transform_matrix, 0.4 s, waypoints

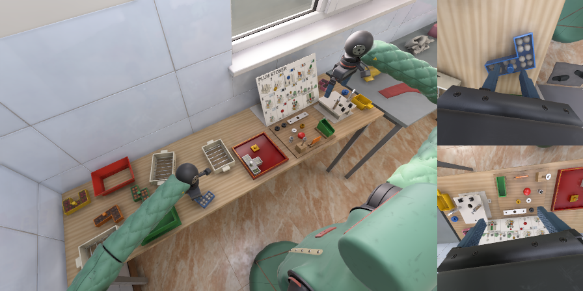R 524 -548 321, 0 0 -100, 0 100 0, 110. L 601 213 65, 0 0 -100, -97 24 0, 42. Base. Camera 216 272 958, 50 -28 -82, -58 -81 -8
right matrix: -1.000 0.000 -0.002 0.524 0.000 1.000 0.000 -0.548 0.002 0.000 -1.000 0.321; gripper: 0.110
left matrix: -0.243 -0.970 -0.001 0.601 -0.970 0.243 -0.001 0.213 0.001 0.001 -1.000 0.065; gripper: 0.042
base: 0.000 0.000 0.000

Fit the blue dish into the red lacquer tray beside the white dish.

right matrix: -1.000 0.000 -0.001 0.524 0.000 1.000 -0.001 -0.548 0.001 -0.001 -1.000 0.321
left matrix: -0.247 -0.969 -0.003 0.601 -0.969 0.247 0.001 0.213 0.000 0.003 -1.000 0.044; gripper: 0.002
